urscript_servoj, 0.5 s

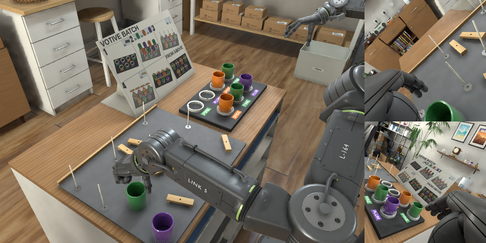R joints 82 71 -84 93 139 -52 -46, 520 -256 187, -3 44 -90, 59 73 34, 81, tips 13 -10 103, 18 89 104, 3 90 105, -11 90 102, -24 88 86. L joints 117 121 -113 102 74 -56 5, 323 621 93, 0 0 -100, -93 -36 -1, 70, tips 12 2 105, 20 -81 106, 5 -80 105, -8 -34 55, -18 -33 50. Torso joints 633. Base. Camera -129 807 662, 63 -46 -62, -59 -81 1
servoj([1.4330, 1.2437, -1.4699, 1.6238, 2.4173, -0.9089, -0.7989]) # right
rq_move(0) # right
set_thumb([0.013, -0.010, 0.103]) # right
set_index([0.018, 0.089, 0.104]) # right
set_middle([0.003, 0.090, 0.105]) # right
set_ring([-0.011, 0.090, 0.102]) # right
set_little([-0.024, 0.088, 0.086]) # right
servoj([2.0385, 2.1111, -1.9786, 1.7799, 1.2832, -0.9697, 0.0952]) # left
rq_move(33) # left
set_thumb([0.012, 0.002, 0.105]) # left
set_index([0.020, -0.081, 0.106]) # left
set_middle([0.005, -0.080, 0.105]) # left
set_ring([-0.008, -0.034, 0.055]) # left
set_little([-0.018, -0.033, 0.050]) # left
set_torso([0.633])
set_base([0.000, 0.000, 0.0000])

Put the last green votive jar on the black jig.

servoj([2.0579, 2.1097, -2.0866, 1.7414, 1.2618, -0.8758, 0.0883]) # left
rq_move(82) # left
set_thumb([0.013, -0.006, 0.105]) # left
set_index([0.020, -0.073, 0.106]) # left
set_middle([0.005, -0.071, 0.105]) # left
set_little([-0.017, -0.033, 0.050]) # left
